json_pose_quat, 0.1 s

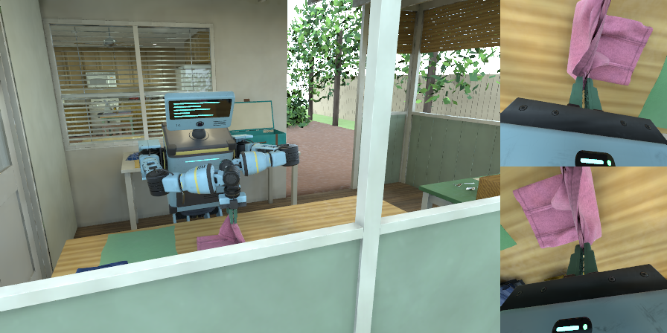R 505 53 949, -9 3 -100, 14 99 2, 4. L 374 75 940, 17 -1 -99, -14 -99 -2, 6. Base. Camera 1766 -305 1547, -91 32 -26, 33 94 -2
{"right": {"position": [0.505, 0.053, 0.949], "rotation": [0.046, -0.071, -0.996, -0.011], "gripper": 0.004}, "left": {"position": [0.374, 0.075, 0.940], "rotation": [0.004, -0.994, 0.070, -0.086], "gripper": 0.006}, "base": [0.000, 0.000, 0.000]}

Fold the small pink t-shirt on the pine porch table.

{"right": {"position": [0.502, 0.032, 0.938], "rotation": [0.047, -0.070, -0.996, -0.037], "gripper": 0.006}, "left": {"position": [0.371, 0.055, 0.930], "rotation": [0.025, -0.993, 0.072, -0.086]}}
